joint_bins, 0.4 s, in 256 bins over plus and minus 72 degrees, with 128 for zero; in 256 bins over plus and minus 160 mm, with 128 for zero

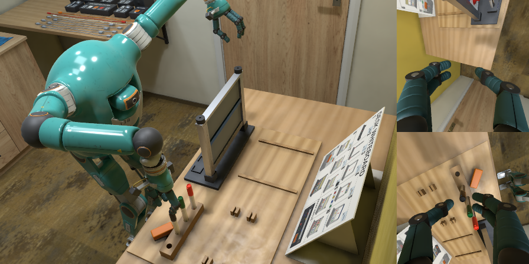R joints 127 74 -107 71 115 -86 -142, 579 -375 179, 1 -1 -100, -94 34 -1, 34, tips 0 -26 145, 12 25 147, -12 25 146. L joints 135 93 -79 112 -79 91 -130, 485 295 338, 46 1 -89, -89 0 -46, 45, tips 0 32 146, 12 -30 146, -12 -30 147. Torso joints 432. Base. Camera 1060 -836 980, -44 62 -65, 87 48 -14

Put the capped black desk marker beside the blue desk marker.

127 128 128 128 128 129 128 65 128 128 128 128 126 128 128 127 128 128 128 128 128 128 128 128 90 128 128 128 128 128 128 128 128 128 128 128 128 128
